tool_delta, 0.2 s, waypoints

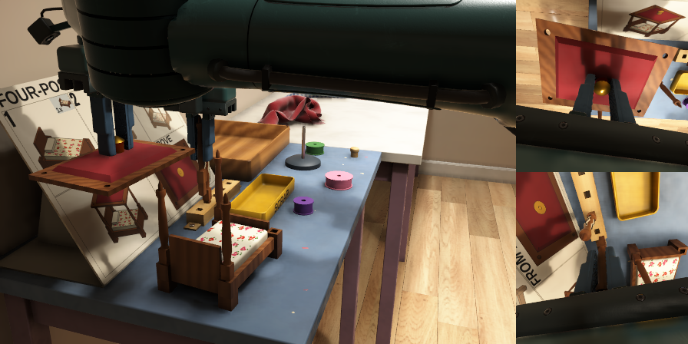R -96 262 815, -1 100 -1, 94 1 -33, 12. L -178 180 604, -1 100 0, 47 0 88, 21. Base. Camera 391, 0 34 94, 100 0 0

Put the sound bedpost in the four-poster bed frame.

R487537492503497503488 L500500500500500500488 B500500500
